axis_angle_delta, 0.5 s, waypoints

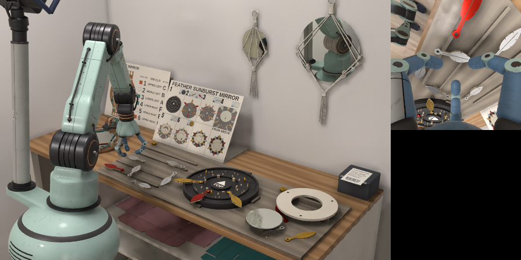R 380 210 99, 0 -1 -100, 100 6 0, 45, tips 0 -31 132, 27 15 133, -27 15 133. Base. Camera -853 -1163 950, 71 59 -38, 63 -77 -2

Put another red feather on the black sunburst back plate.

position: -1.7 8.6 -4.2; rotation: 0.09 -0.01 -1.00 6.1; gripper: 4.5; thumb: 0.0 0.1 0.0; index: 0.0 0.0 0.0; middle: 0.0 0.0 0.0
base: 0.0 0.0 0.0
